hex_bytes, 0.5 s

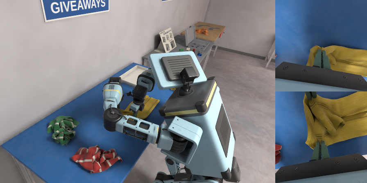R 43 790 887, -10 99 5, 49 0 87, 4. L -79 797 964, 9 99 -6, 49 0 87, 3. Base. Camera 1694, 4 56 83, 100 -8 0

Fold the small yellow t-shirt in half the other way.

8379C45D2800800800F247D2989604800800800F2D800800800
